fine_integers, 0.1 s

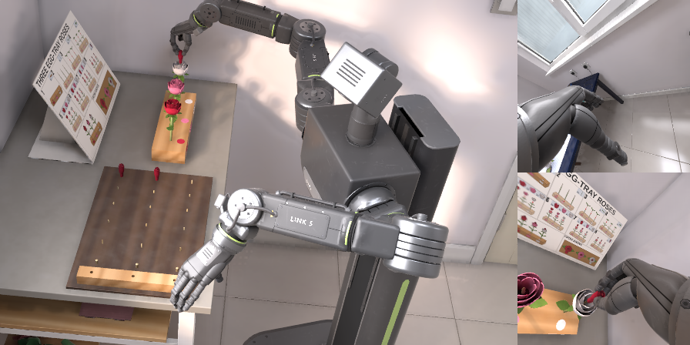R 293 -751 230, 0 0 -100, 74 -67 0, 7, tips 12 28 104, 20 47 106, 5 49 105, -8 36 47, -18 35 43. L 483 272 353, 0 0 -100, -94 -34 0, 81, tips 13 10 103, 18 -89 104, 3 -90 105, -11 -90 102, -24 -88 86. Base. Camera 726 1116 1402, -28 -71 -65, -95 29 10
29295,-75106,22966,28695,12731,20,724,1208,2826,10431,1972,4719,10572,451,4902,10513,-820,3607,4672,-1850,3548,4271,48348,27154,35260,25686,-18071,-34,8060,1266,1037,10329,1772,-8905,10425,332,-8955,10525,-1054,-9011,10210,-2367,-8788,8574,0,0,0

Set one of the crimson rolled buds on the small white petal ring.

29313,-75161,22105,28691,12732,28,0,1313,4251,9935,1763,3733,10184,452,4247,10240,-828,3577,4692,-1811,3505,4277,48345,27163,35257,25681,-18066,-30,8060,1264,1036,10330,1773,-8905,10425,332,-8954,10525,-1055,-9011,10210,-2367,-8788,8574,-1,-9,0
